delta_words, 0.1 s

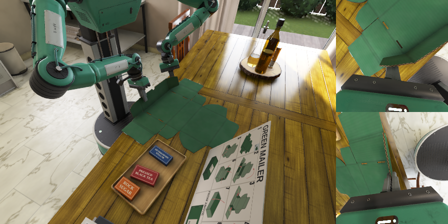R -117 632 732, 24 96 -18, -77 30 57, 2. L 40 649 920, 27 92 -29, -96 24 -13, 0. Base. Camera 688, 1 70 71, 100 -1 0

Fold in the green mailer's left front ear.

R left 1 down 2 tipaway 0 close 2 L right 12 up 9 near 35 tipnear 4 ccw 14 tipleft 10 B500500500
